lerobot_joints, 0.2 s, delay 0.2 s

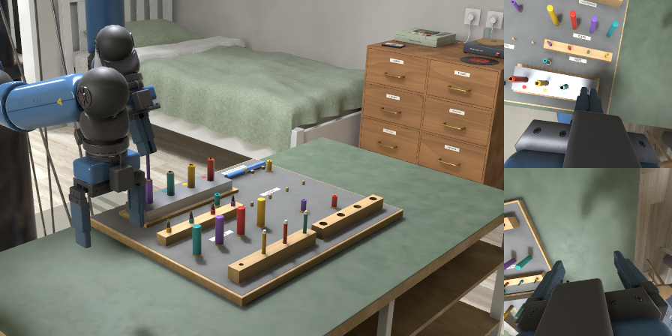R joints -5 30 78 -1 -108 4, 611 -187 976, 0 0 -100, 0 -100 0, 94. L joints -33 -15 132 -13 -95 29, 387 71 988, 42 0 -91, 0 -100 1, 6. Torso joints 772. Base. Camera 1453 -784 1474, -63 69 -36, 73 68 3
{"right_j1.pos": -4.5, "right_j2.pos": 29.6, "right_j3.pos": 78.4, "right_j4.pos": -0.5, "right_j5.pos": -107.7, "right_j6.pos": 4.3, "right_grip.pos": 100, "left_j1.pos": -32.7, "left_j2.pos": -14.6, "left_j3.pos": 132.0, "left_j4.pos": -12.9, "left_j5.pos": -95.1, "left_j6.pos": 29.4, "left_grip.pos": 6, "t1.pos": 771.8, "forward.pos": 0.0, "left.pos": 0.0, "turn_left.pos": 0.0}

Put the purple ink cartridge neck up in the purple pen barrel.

{"right_j1.pos": -4.5, "right_j2.pos": 29.8, "right_j3.pos": 78.0, "right_j4.pos": -0.5, "right_j5.pos": -107.5, "right_j6.pos": 4.3, "right_grip.pos": 100, "left_j1.pos": -32.3, "left_j2.pos": -16.4, "left_j3.pos": 126.1, "left_j4.pos": -12.6, "left_j5.pos": -87.7, "left_j6.pos": 30.7, "left_grip.pos": 0, "t1.pos": 771.4, "forward.pos": 0.0, "left.pos": 0.0, "turn_left.pos": 0.0}
